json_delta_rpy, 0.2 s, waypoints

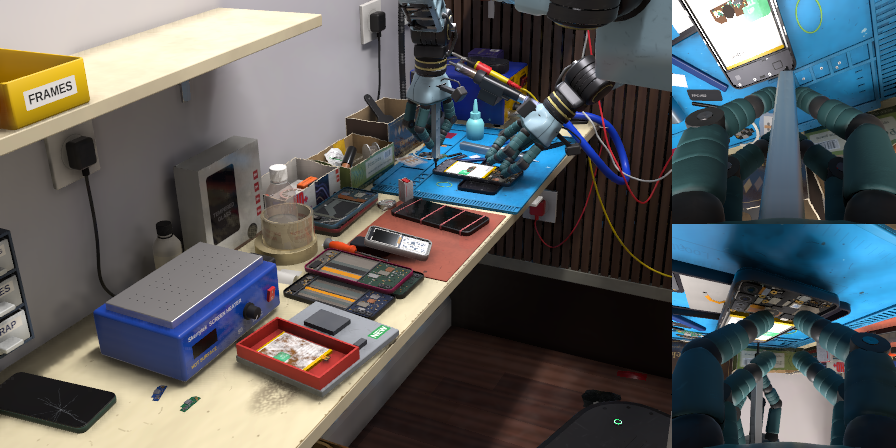R 377 -26 44, 54 46 -70, -66 75 -1, 14, tips 19 -15 131, 19 15 131, -19 15 131, -19 -15 131. L 513 17 78, 8 -4 -100, 14 99 -3, 7, tips 19 13 131, 19 -10 131, -19 -5 130, -19 5 130. Base. Camera -528 1255 645, 66 -62 -42, -70 -71 -5

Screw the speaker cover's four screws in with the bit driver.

{"right": {"position": {"x": 0.9, "y": -1.0, "z": -6.8}, "rotation": {"roll": -0.1, "pitch": 0.4, "yaw": -0.1}, "grip": 0.20, "thumb": {"thumb_x": 1.1, "thumb_y": -4.4, "thumb_z": 1.6}, "index": {"index_x": 0.0, "index_y": 4.1, "index_z": 1.0}, "middle": {"middle_x": 0.0, "middle_y": 0.4, "middle_z": 0.1}, "ring": {"ring_x": 0.0, "ring_y": -0.2, "ring_z": 0.1}}, "left": {"position": {"x": -3.9, "y": -7.7, "z": -6.4}, "rotation": {"roll": -0.2, "pitch": -0.7, "yaw": -26.0}, "grip": 0.00, "thumb": {"thumb_x": 0.2, "thumb_y": -15.3, "thumb_z": -6.7}, "index": {"index_x": 1.0, "index_y": 25.0, "index_z": -14.0}, "middle": {"middle_x": 0.0, "middle_y": 20.3, "middle_z": -11.4}, "ring": {"ring_x": 0.0, "ring_y": -19.9, "ring_z": -12.3}}, "base": {"forward": -0.1, "left": -0.1, "turn_left": 0.0}}
